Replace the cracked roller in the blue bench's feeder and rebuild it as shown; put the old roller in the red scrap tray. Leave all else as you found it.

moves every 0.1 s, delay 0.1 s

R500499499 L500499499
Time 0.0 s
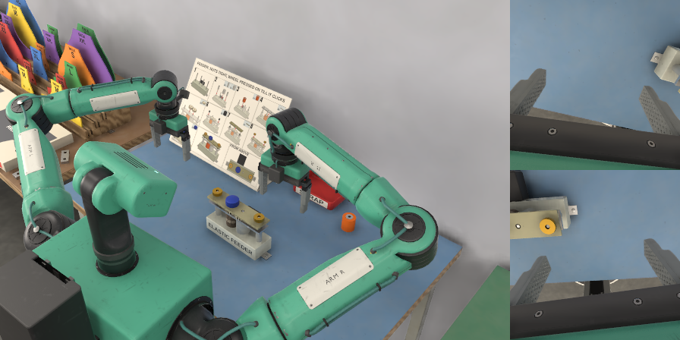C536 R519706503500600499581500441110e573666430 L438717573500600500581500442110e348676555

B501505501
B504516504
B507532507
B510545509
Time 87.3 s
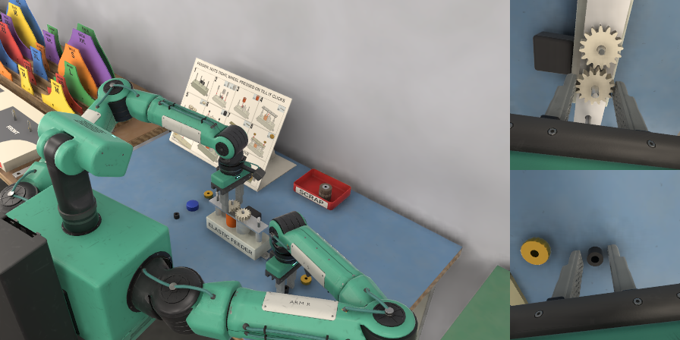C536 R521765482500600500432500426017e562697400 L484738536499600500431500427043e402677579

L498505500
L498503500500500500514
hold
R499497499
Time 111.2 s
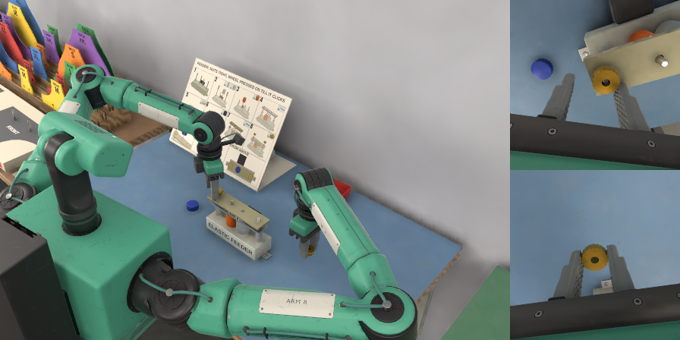C536 R535737489499600500432499426028e561689402 L468734547500600499537499407047e383668583

L488499517501488500500
L496499520
L506500517
L513500513
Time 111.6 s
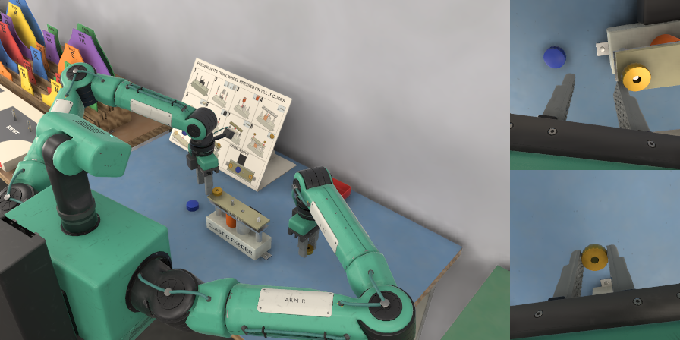C536 R535737490500600500433499426028e561689402 L464734553500600499549500413046e377667583

L517500508
L518500504
L517500496
L514500488
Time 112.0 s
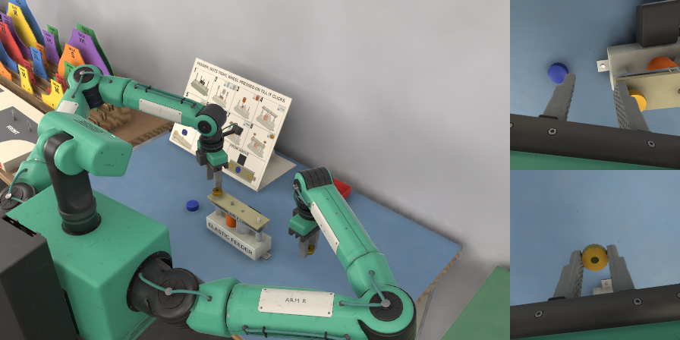C536 R535737490499600500433499426028e561689402 L471734558500600500550500413046e381668583

L509500481
L502500477e510497496
L491500479499501500500e502496498
L483500482
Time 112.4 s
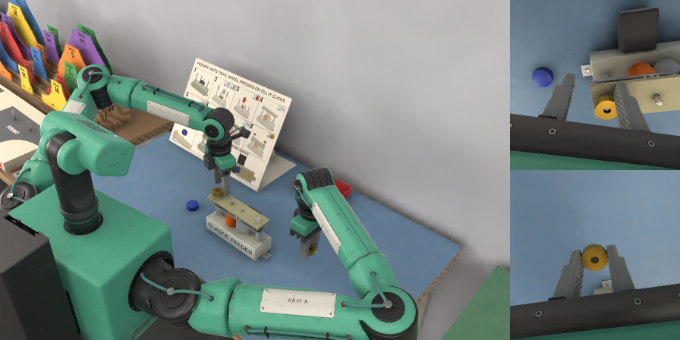C536 R536737490499600500432499426028e561689401 L476734552501600500550500414047e387667581

L487499488
L498499491
L503500493
hold
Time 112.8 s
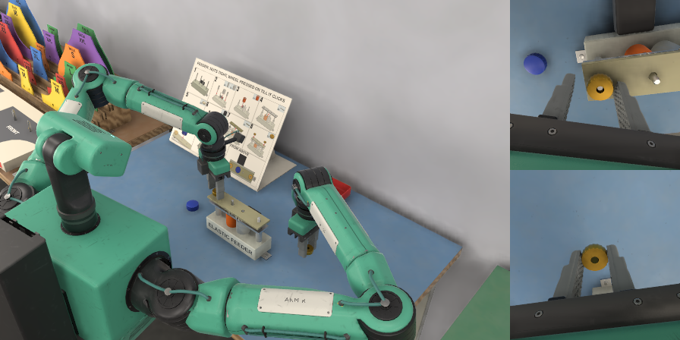C536 R534737490500600500433499426028e561689402 L472734547501600500550499413046e386666581

hold
hold
hold
hold
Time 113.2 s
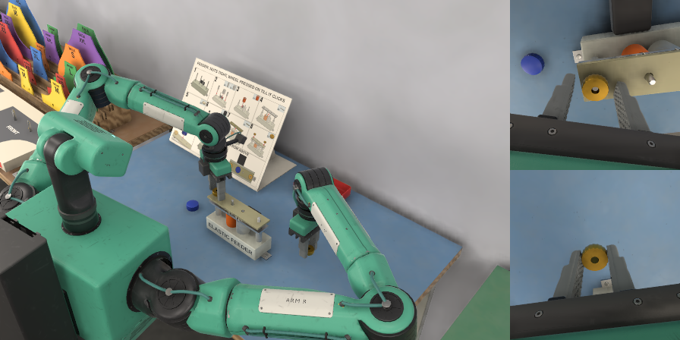C536 R535737490499600500433499426028e561689402 L473734546500600500550499413046e387666581

L499499500500500500460
L499499499500500500460
L498499499500500500469
L498499500
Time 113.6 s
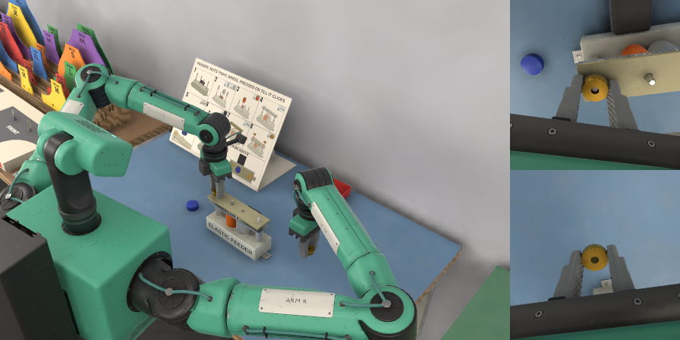C536 R535737490499600500433499426028e561689402 L473734546500600499550499413029e387666581

L498499500500510500500
L498499500500527500500
L498499500500540500500e502511504
L498499500501544500500
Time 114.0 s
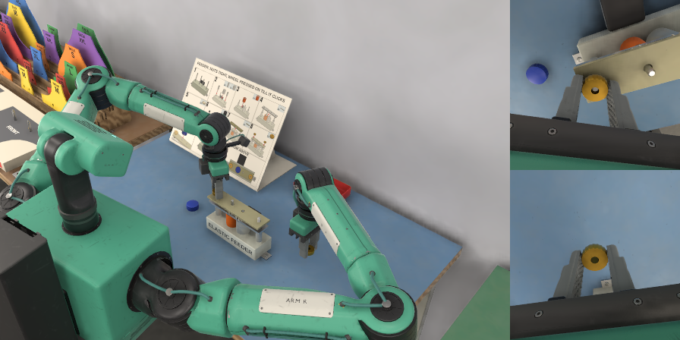C536 R535737490499600500433499426028e561689402 L473734546500600499518499402029e387669582

L498499500501544499500
L498499500500545499500e502512504
L498499500500545499500
L498499500501545499500
